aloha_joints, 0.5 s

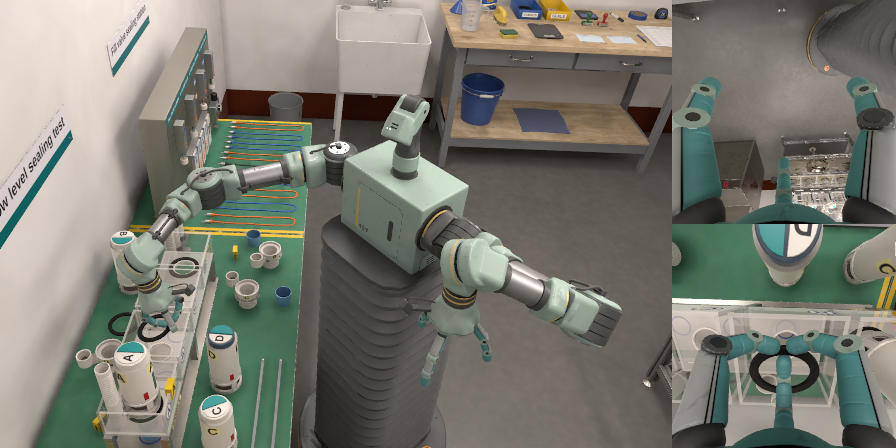R joints 84 30 -92 59 134 -106 41, 589 -236 233, -17 13 -98, 92 37 -11, 12, tips 0 -14 132, 11 5 132, -14 8 132. L joints 152 75 -114 118 -121 150 -120, 305 401 525, 0 0 -100, -26 -97 0, 142, tips 0 82 147, 71 -41 147, -71 -41 147. Torso joints 491. Base. Camera 988 811 1447, -53 -57 -63, -76 65 5
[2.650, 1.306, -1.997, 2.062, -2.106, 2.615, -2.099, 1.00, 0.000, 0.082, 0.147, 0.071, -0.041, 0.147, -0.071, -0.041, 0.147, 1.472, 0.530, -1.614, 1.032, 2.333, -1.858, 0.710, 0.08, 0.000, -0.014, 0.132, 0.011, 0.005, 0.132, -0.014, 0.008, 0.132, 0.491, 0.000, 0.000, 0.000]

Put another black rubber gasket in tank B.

[2.651, 1.307, -1.998, 2.063, -2.106, 2.616, -2.101, 1.00, 0.000, 0.082, 0.147, 0.071, -0.041, 0.147, -0.071, -0.041, 0.147, 1.342, 0.458, -1.583, 0.863, 2.210, -1.738, 0.583, 0.00, 0.000, -0.013, 0.131, 0.009, 0.007, 0.132, -0.008, 0.004, 0.128, 0.491, 0.000, 0.000, 0.000]
